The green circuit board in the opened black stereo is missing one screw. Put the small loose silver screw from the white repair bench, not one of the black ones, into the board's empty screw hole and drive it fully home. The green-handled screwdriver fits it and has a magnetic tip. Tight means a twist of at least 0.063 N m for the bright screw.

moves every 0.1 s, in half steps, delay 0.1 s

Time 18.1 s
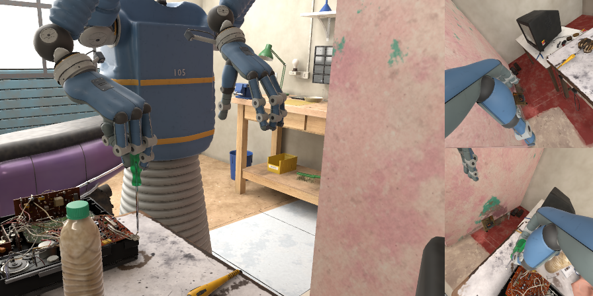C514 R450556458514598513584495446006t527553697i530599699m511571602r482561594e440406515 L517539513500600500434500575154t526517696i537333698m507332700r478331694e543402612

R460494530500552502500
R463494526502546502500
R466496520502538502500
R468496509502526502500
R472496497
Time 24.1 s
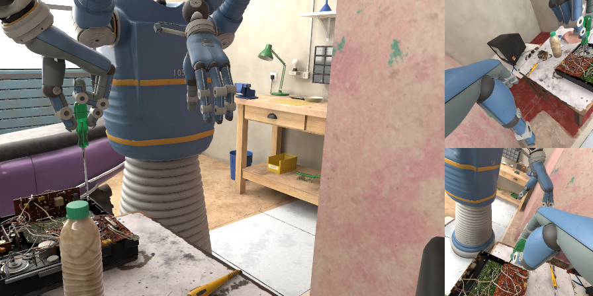C514 R422532453492598516573495568006t527553697i530599699m511571602r482561594e424410502 L486533510500600500465500594154t526517696i537333698m507332700r478331694e535400609

R467498492500446502500 L459490501500514500500
R469498492500446502500 L461490501500514500500
R471502493500448502500 L463490502500512500500
R475516494500456502500 L467492502498510502500
R480532497500468502500 L471492503498510502500
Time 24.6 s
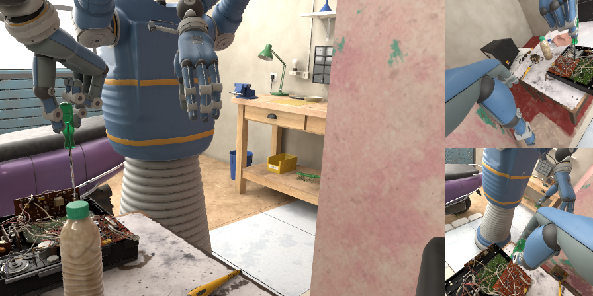C514 R415532451487598512545495589006t527553697i530599699m511571602r482561594e426415500 L479532510500600500473500596154t526517696i537333698m507332700r478331694e533400608

R486544498 L475494504500508502500
R494550501e501548472 L477494502500508500500
R495546503 L479494502500506500500
R499542504 L481494503500506500500
R499538504 L487494504
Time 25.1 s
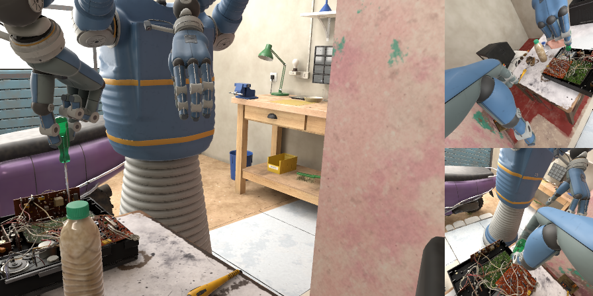C514 R413541450485598511535495593006t527553697i530599699m511571602r482561594e428420498 L474531509500600500478500598154t526517696i537333698m507332700r478331694e532400607

R501532504 L491494505
R501522504 L495496503
hold
hold
hold
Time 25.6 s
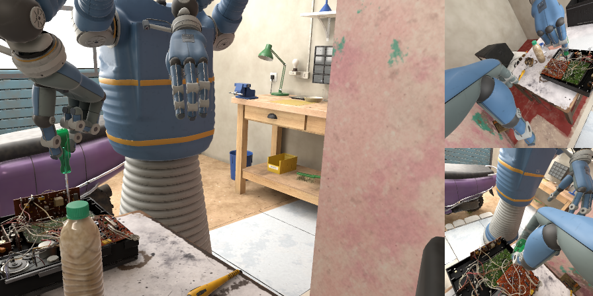C514 R413547450485598511535495593006t527553697i530599699m511571602r482561594e428424496 L472531509500600500479500598154t526517696i537333698m507332700r478331694e531400607

hold
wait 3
L501494506
hold
hold
hold
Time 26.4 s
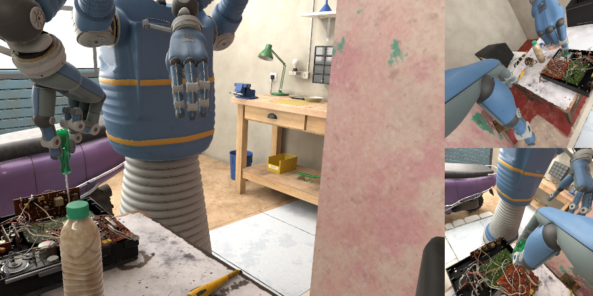C514 R413547450485598511535495593006t527553697i530599699m511571602r482561594e428424496 L472531509500600500479500598154t526517696i537333698m507332700r478331694e531400607

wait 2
R500500502
R500504500
R500508500
R500510500
hold
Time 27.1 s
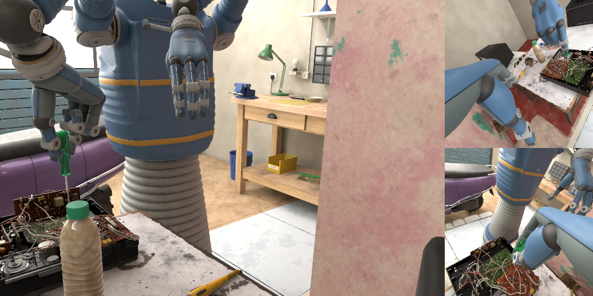C514 R413548450485598511535495593006t527553697i530599699m511571602r482561594e428425496 L472531509500600500479500598154t526517696i537333698m507332700r478331694e531400607

R500504502
R501502504
R501502504
R501502504
R501504504
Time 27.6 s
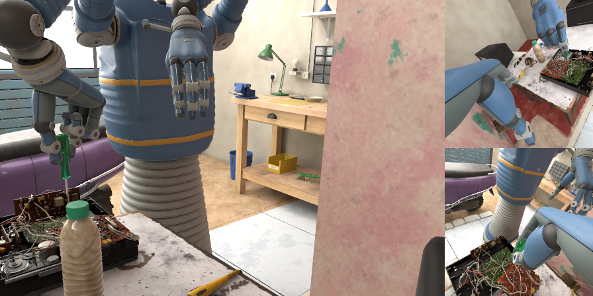C514 R413550449485598511535495593006t527553697i530599699m511571602r482561594e428426495 L472531510500600500479500598154t526517696i537333698m507332700r478331694e531400607

R499504504
R499504504
R499502504
hold
hold
R498500502500546500500
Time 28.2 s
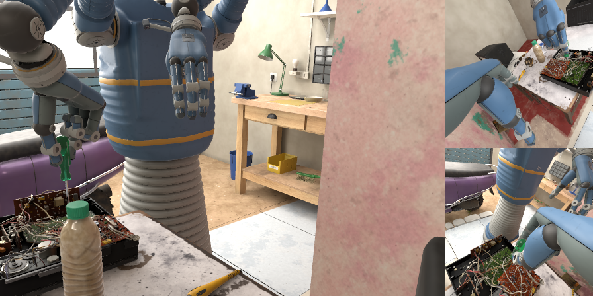C514 R413551449485598511535495593006t527553697i530599699m511571602r482561594e428427495 L472531510500600500479500598154t526517696i537333698m507332700r478331694e531400607

R496500501500592500500e428496473
R492500501500634500500
R488500500498652498500
R489500502499658496500e408436506 L499496504500502500500
R491500505498662498500e423422523
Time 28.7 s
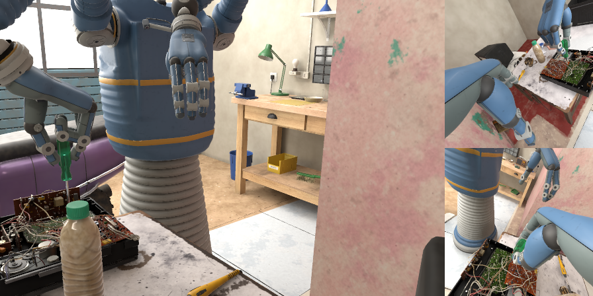C514 R413551450493598518583496555006t526554697i530599699m511571602r482561594e419423493 L472531509500600500479500598154t526517696i537333698m507332700r478331694e531400607

R491500506498662498500
R491500506498660500500
R490500508498652500500
R490500510498644500500 L499498504
R490500512500632500500e503430562
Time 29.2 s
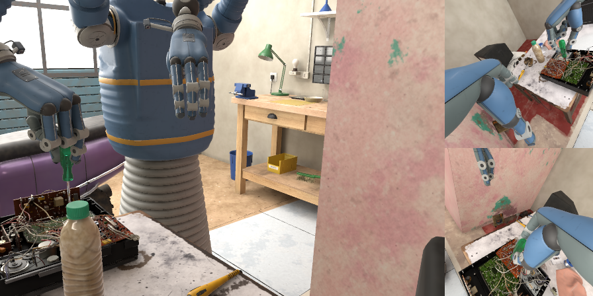C514 R413551449513598515591495458006t526554697i530599699m511571602r482561594e409405501 L473531510500600500480500598154t526517696i537333698m507332700r478331694e532400607

R491500515500622502500e522442561
R493500515502614502500e553458558
R495500517502610502500e595478557
R495500515502608502500e633496562
R497500516500606502500e662514571
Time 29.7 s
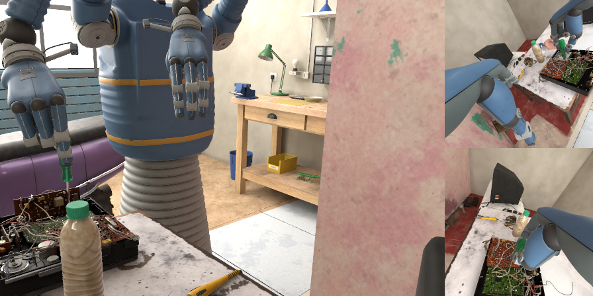C514 R413551449520598502535495406006t526554697i530600699m511571602r482561594e413394513 L472531510500600500480500598154t526517696i537333698m507332700r478331694e532400607

R498496514500590502500e646518568
R498488514500560502500
R496484510500516502500
R497484504500466502500
R496488499502426502500e368482440
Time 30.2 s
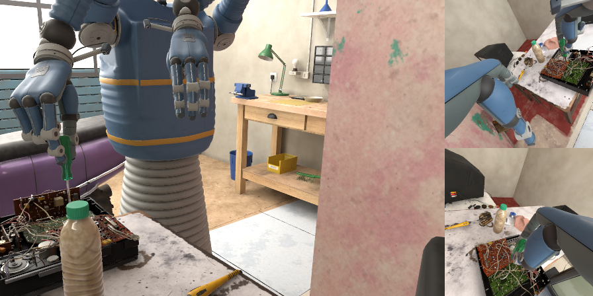C514 R413550450518598493491495401006t526553697i530599699m511571602r482561594e435394525 L473531510500600500480500598154t526517696i537333698m507332700r478331694e532400607

R496494497502404500500e333488424
R497496495500396500500e349506423
R498496498498394498500e412538424
R500494500498388498500e451560422
R500494502500380498500
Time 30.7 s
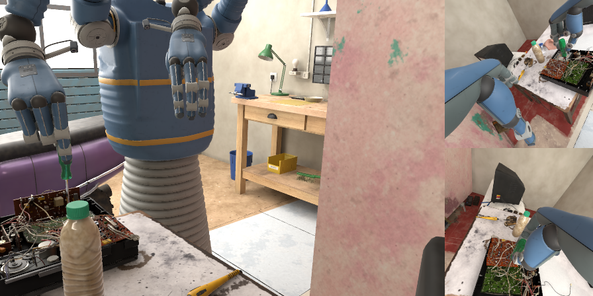C514 R413550449518598504549495413006t526553697i530599699m511571602r482561594e413392515 L472531509500600500480500598154t526517696i537333698m507332700r478331694e532400607

R499496504502370500500
R497498504502360500500
R495498503502354500500
R497498504502350500500
R499498504502350500500
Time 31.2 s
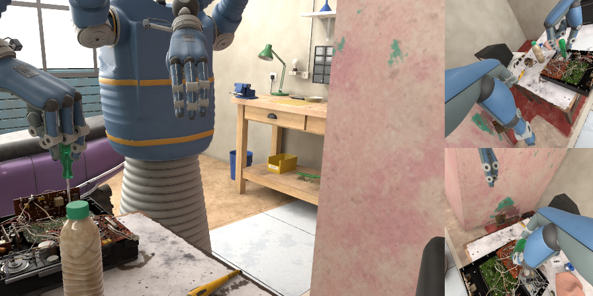C514 R413550449508598516598495481006t526553697i530599699m511571602r482561594e409405502 L472531510500600500480500598154t526517696i537333698m507332700r478331694e532400607

R503496505502348500500
R503496505502348500500
R505496505502348500500e574594472
R505496505502364500500
R505498505502390502500
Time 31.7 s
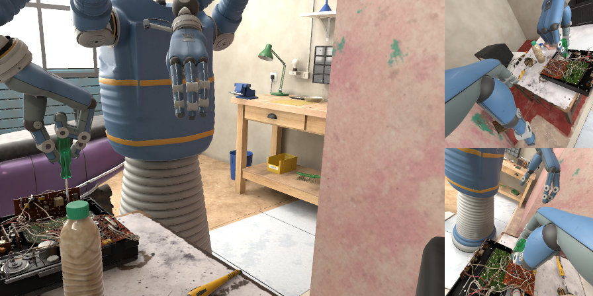C514 R413550450491598515570495571006t526553697i530599699m511571602r482561594e418421494 L473531510500600500480500598154t526517696i537333698m507332700r478331694e532400607

R503498505502426502500
R501498504502458502500
R499500504
R498500502
R500500502502500500500
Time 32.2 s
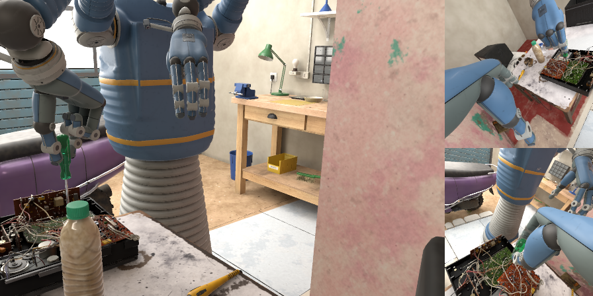C514 R413550450485598511535495594006t526553697i530599699m511571602r482561594e428426495 L472531510500600500480500598154t526517696i537333698m507332700r478331694e532400607

R500500502
R501500504
R501502504
R501502506
R499502504498500500500
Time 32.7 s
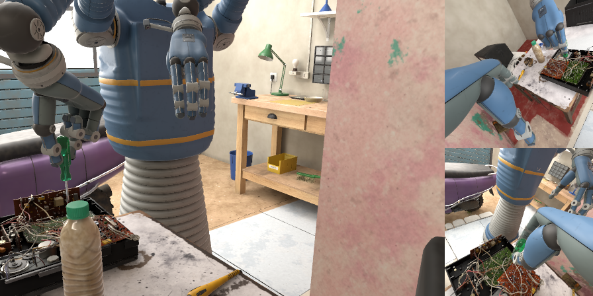C514 R413551449485598512535495593006t526553697i530599699m511571602r482561594e428427494 L473531510500600500480500598154t526517696i537333698m507332700r478331694e532400607

R499500504
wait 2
R499496504
R499492504
R501490504
R501492506
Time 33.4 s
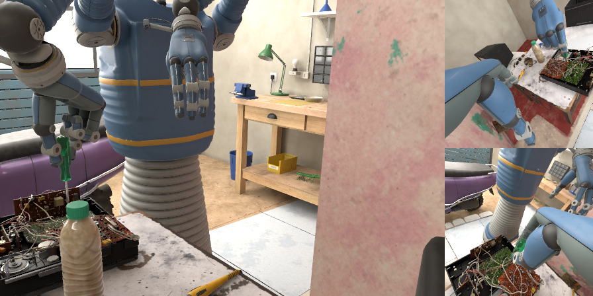C514 R413551449485598511535495593006t526553697i530599699m511571602r482561594e428427495 L472531510500600500480500598154t526517696i537333698m507332700r478331694e532400607

hold
R501498506
R501500504
R500504502
hold
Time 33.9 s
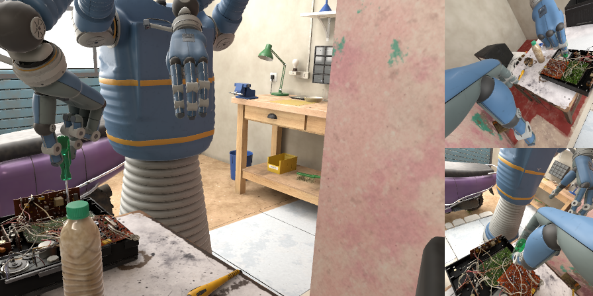C514 R413551450485598511535495593006t526553697i530599699m511571602r482561594e428427495 L472531510500600500480500598154t526517696i537333698m507332700r478331694e532400607

hold
R499500504
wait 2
R498500502500546500500e457508478
R496500501500592500500
R492500501500634500500
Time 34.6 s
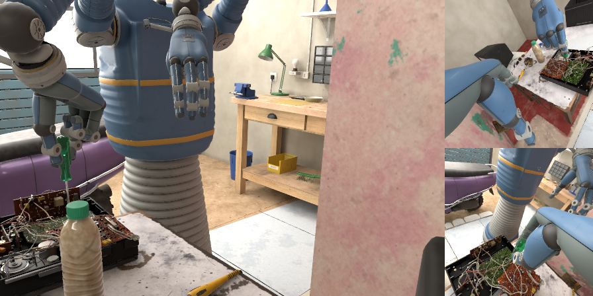C514 R413551450485598511537495593006t526553697i530599699m511571602r482561594e428427494 L472531510500600500480500598154t526517696i537333698m507332700r478331694e532400607

R488500500500652498500e398452490
R489500502498658498500e407434508
R491500503498662498500
R491500505498662498500
R491500506498662500500
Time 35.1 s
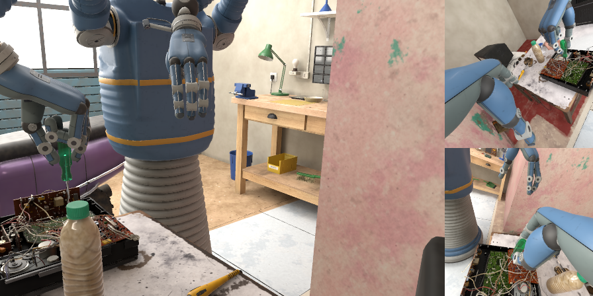C514 R413551450499598519596495527006t526554697i530599699m511571602r482561594e412416494 L472531510500600500480500598154t526517696i537333698m507332700r478331694e532400607

R490500508498652500500
R490500510498644502500
R490500512500632502500e501430561
R489500514500622502500e518442558
R491500515502614502500e547458555
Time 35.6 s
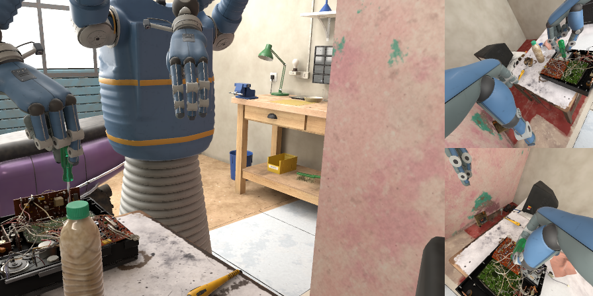C514 R413551449516598511576494436005t526554697i530600699m511571602r482561594e409400506 L472531510500600500480499598154t526517696i537333698m507332700r478331694e532400607

R493500517502610502500e592478557
R495500515502608502500e634498560
R497500516500606502500
R497496516500590502500
R498488514500560502500
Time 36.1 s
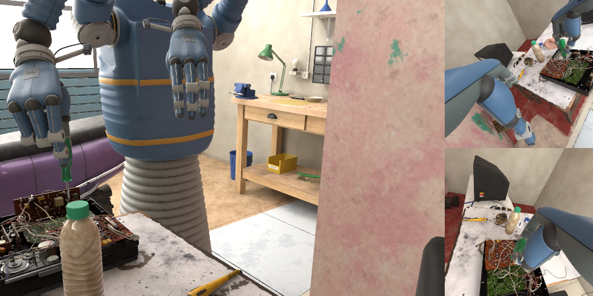C514 R413551449520598498514495401006t526554697i530599699m511571602r482561594e424393518 L472531510500600500480499598154t526517696i537333698m507332700r478331694e532400607

R496486510500514502500
R497486504500466502500
R496490497502426502500e368484442
R497494495502404500500e334488426
R499494496500396500500e349506425
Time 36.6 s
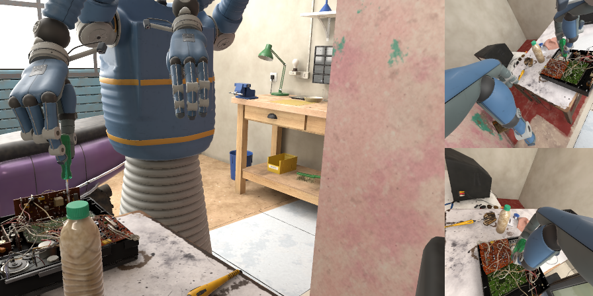C514 R412550450518598496504495400006t526553697i530599699m511571602r482561594e428392522 L472531510500600500480500598154t526517696i537333698m507332700r478331694e532400607

R498494498498394498500e412536426
R500494502498390498500e452558425
R499496504500382498500
R501498504502374500500
R499498504502364500500
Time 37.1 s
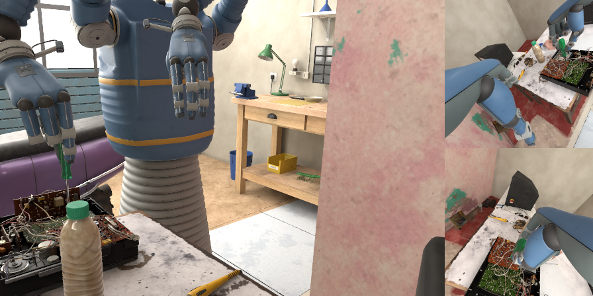C514 R413550449516598508567495426006t526553697i530599699m511571602r482561594e411396510 L473531510500600500480500598154t526517696i537333698m507332700r478331694e532400607

R497498504502356500500
R497498504502352500500
R499496504502350500500
R501496504502350500500
R503496507502348500500
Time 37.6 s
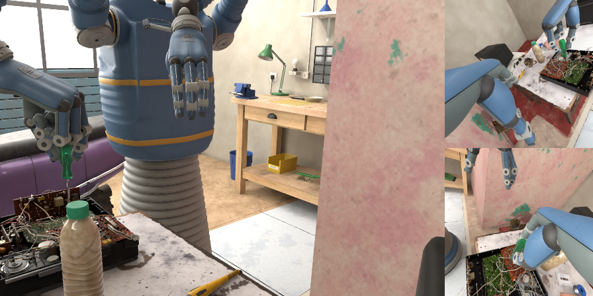C514 R413550449503598517600495508006t526553697i530599699m511571602r482561594e410411497 L472531509500600500480500598154t526517696i537333698m507332700r478331694e532400607

R505496507502348500500e572594470
R505496507502360500500
R505496505504388503500
R503498505504422503500
R501500504502456502500
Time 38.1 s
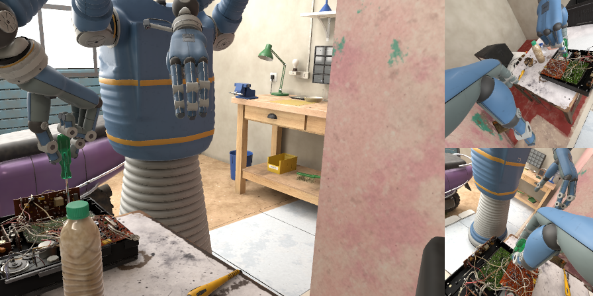C514 R413550450488598513552496585006t526553697i530599699m511571602r482561594e423424494 L473531510500600500480500598154t526517696i537333698m507332700r478331694e532400607

hold
R497500504
R499500504
R501500504
R501502504
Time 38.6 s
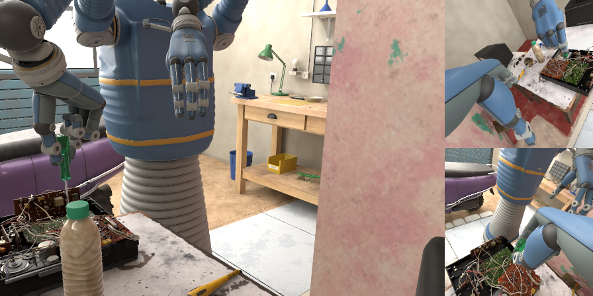C514 R413551450485598511535495594006t526553697i530599699m511571602r482561594e428426495 L472531510500600500480500598154t526517696i537333698m507332700r478331694e532400607

R502502502
R502502502
hold
R499500504
hold
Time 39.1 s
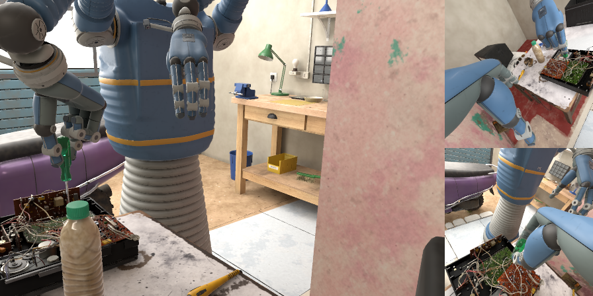C514 R413551450485598511535495594006t526553697i530599699m511571602r482561594e428427495 L472531510500600500480500598154t526517696i537333698m507332700r478331694e532400607

hold
R499496504
R499492504
hold
R501492506
R501494506
R501498506
R501500504
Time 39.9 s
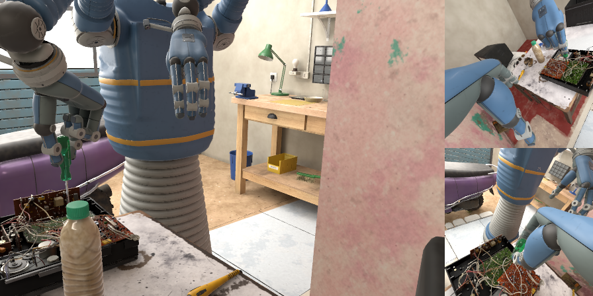C514 R413551450485598511535495593006t526553697i530599699m511571602r482561594e428426495 L472531510500600500480500598154t526517696i537333698m507332700r478331694e532400607

R501504504
hold
hold
R499496504
R499492504
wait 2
R501494504
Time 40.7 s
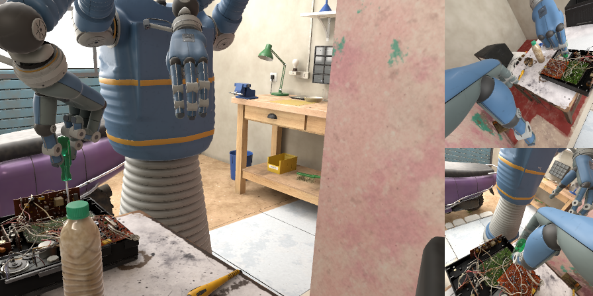C514 R413551450485598511535495593006t526553697i530599699m511571602r482561594e428426495 L472531510500600500480500598154t526517696i537333698m507332700r478331694e532400607

R501498504
R501500504
R501504504
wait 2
R498502502500546500500e456512476
R496502499500592500500
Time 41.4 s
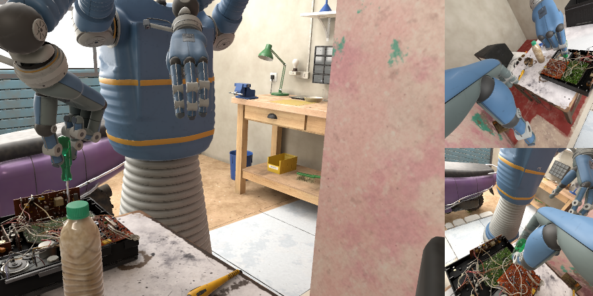C514 R413551450485598511535495593006t526553697i530599699m511571602r482561594e429427495 L472531510500600500480500598154t526517696i537333698m507332700r478331694e532400607

R492502497500634500500
R488502498498652498500e397454488
R490502498499660496500
R490500500498662498500
R491500503498662498500
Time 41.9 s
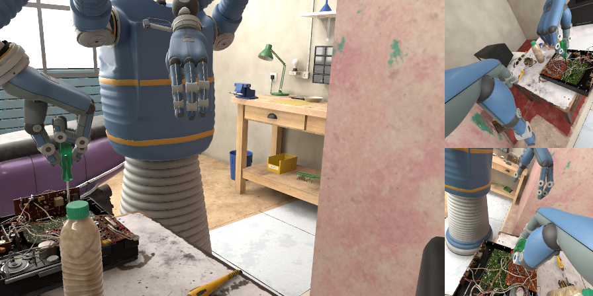C514 R413551450495598519588496546005t526554697i530599699m511571602r482561594e415420493 L472531510500600500480500598154t526517696i537333698m507332700r478331694e532400607

R489500504498660500500
R489500506498652500500e476416557
R488500508498644500500
R486500510500632502500e495430560
R488500512500622502500e519444556
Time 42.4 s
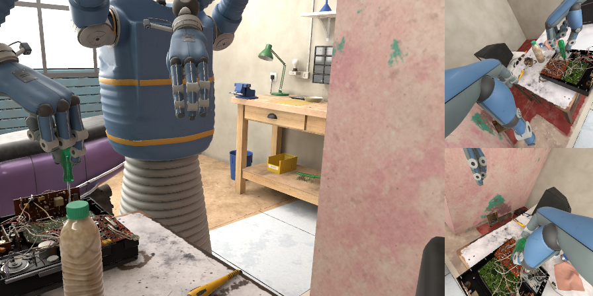C514 R414552449514598513586494450005t526554697i530599699m511571602r482561594e408402503 L473531510500600500480499598154t526517696i537333698m507332700r478331694e532400607

R489500514502614502500e553460554
R491500515502610502500
R495500515502608502500
R495500515500608502500
R497496516500590502500
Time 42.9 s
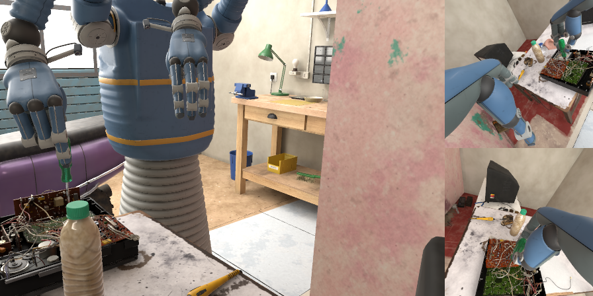C514 R413551449520598501528495404006t526554697i530600699m511571602r482561594e417393515 L472531510500600500480500598154t526517696i537333698m507332700r478331694e532400607

R496490513499560504500
R496486510499514504500
R497486504500466502500e439490475
R496488497500428500500e370484443
R499494496502406500500
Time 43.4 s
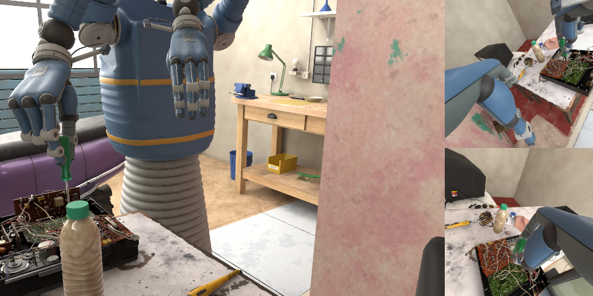C514 R412550450518598494494495400006t526553697i530599699m511571602r482561594e432393524 L473531510500600500480500598154t526517696i537333698m507332700r478331694e532400607

R498496498500398498500e345504426
R500494500500396498500e409534427
R502494502498392498500e454556425
R503494505500384498500
R503498505502376500500
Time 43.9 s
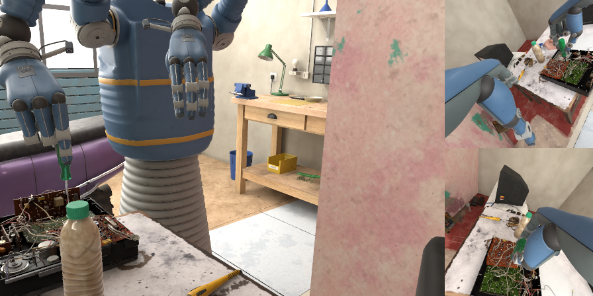C514 R413550449518598505554495416006t526553697i530599699m511571602r482561594e411394512 L472531510500600500480500598154t526517696i537333698m507332700r478331694e532400607

R501498504502366500500
R499498504502358500500
R499498506502352498500
R501498508502350498500
R501496508502348500500
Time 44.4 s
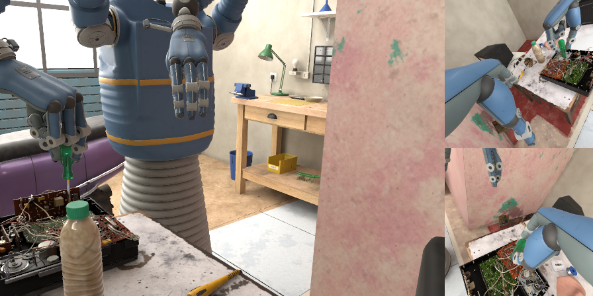C514 R414550449507598516599495487006t526553697i530599699m511571602r482561594e409408499 L472531510500600500480500598154t526517696i537333698m507332700r478331694e532400607

R503496509502348500500
R503496509502348500500e574594472
R505496509502360500500e578580485
R503498507504386501500e568562496
R501498506504418501500
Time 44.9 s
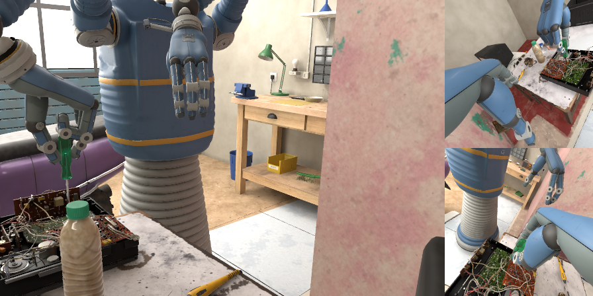C514 R413550450490598515566495575006t526553697i530599699m511571602r482561594e420422494 L473531510500600500480500598154t526517696i537333698m507332700r478331694e532400607

R501498504504452501500
R499500504
hold
R499500504
R499500504
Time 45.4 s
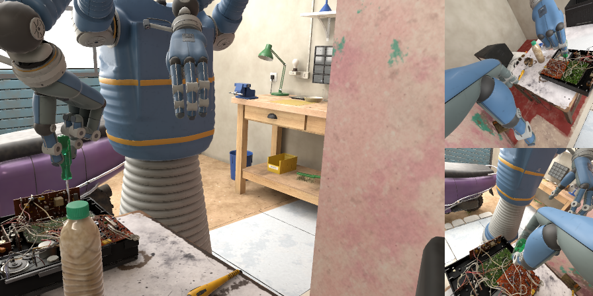C514 R413551450485598512535494594006t526553697i530599699m511571602r482561594e427426494 L472531510500600500480500598154t526517696i537333698m507332700r478331694e532400607

R501502504
R501502504
R501502504
R499502504
hold
hold
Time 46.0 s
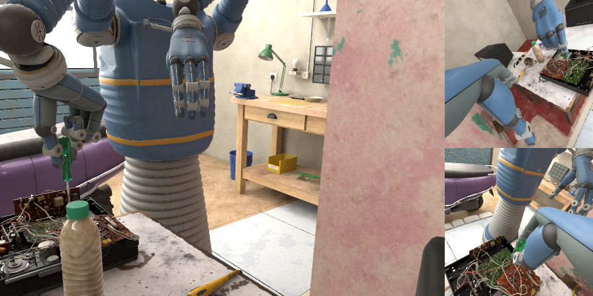C514 R413552450485598512535494593006t526553697i530599699m511571602r482561594e427427494 L472531510500600500480500598154t526517696i537333698m507332700r478331694e532400607

R499496504
R499494504
hold
R499494504
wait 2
R499492504
R499490504
R500490502
R498492502
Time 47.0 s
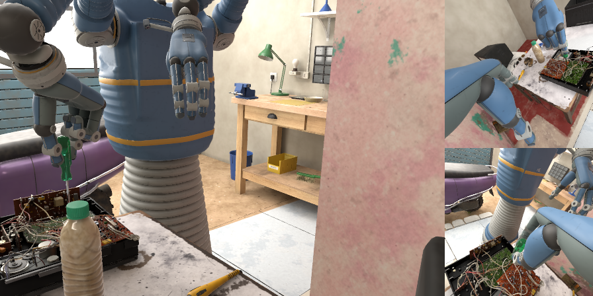C514 R413551450485598512535494593006t526553697i530599699m511571602r482561594e427427494 L472531510500600500480500598154t526517696i537333698m507332700r478331694e532400607

R500496502
R499500504
R499504504
R499506504
R499506504
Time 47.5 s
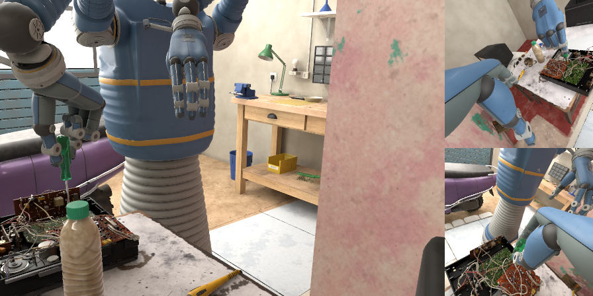C514 R413551450485598512535494593006t526553697i530599699m511571602r482561594e427427494 L472531510500600500480500598154t526517696i537333698m507332700r478331694e532400607

hold
hold
R498502502498546500500
R496502501498592500500e429494475
R494502501498634500500
R492502499498652498500e396450492
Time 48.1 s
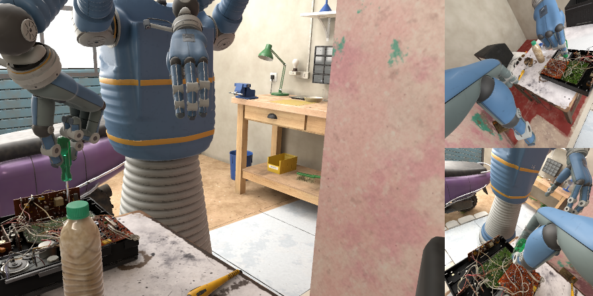C514 R413552450486598514549495587006t526554697i530599699m511571602r482561594e424427493 L473531510500600500480500598154t526517696i537333698m507332700r478331694e532400607

R492500501498660498500e405434508
R492500501498662498500e421422525
R493500505498662498500e440414540
R493500505498660498500
R491500506498652500500
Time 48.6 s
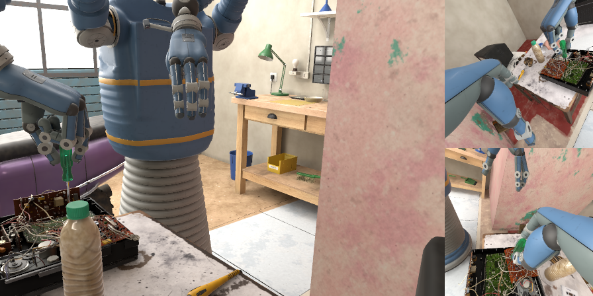C514 R413552450504598519600494507005t526554697i530599699m511571602r482561594e409413496 L472531510500600500480500598154t526517696i537333698m507332700r478331694e532400607

R490500508500644500500
R488500510500632502500e502430559
R490500512500620502500e519444556
R492500513502612502500e549460553
R493500515502606502500
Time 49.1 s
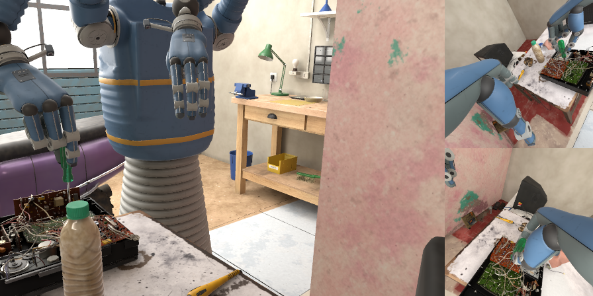C514 R413552449519598507565493425005t526554697i530600699m511571602r482561594e406397508 L472531510500600500480500598154t526517696i537333698m507332700r478331694e532400607

R495500515502606502500
R498500514502606502500
R498498514499592504500
R498490512500564502500
R496486510499522504500
